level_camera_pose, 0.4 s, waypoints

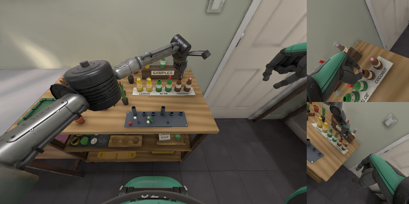R 370 193 259, 0 100 0, -18 0 98, 10, tips 15 29 125, 15 65 125, 6 43 74, -10 40 66, -21 39 59. L 157 344 510, 0 100 0, -37 0 -93, 2, tips 15 -35 124, 16 -61 125, 7 -44 67, -10 -41 60, -21 -40 54. Base. Head 0 42. Camera 464, 0 75 66, 100 0 0
R592548315500600500482500598010t500500500i500500500m500500500r500500500l500500500 L539586378500600500463500407002t500500500i500500500m500500500r500500500l500500500 B500500500 E500500

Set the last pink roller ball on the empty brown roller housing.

Ri500499500r499500500 L539588377501600500463500407000t500496499i501505499l501500500
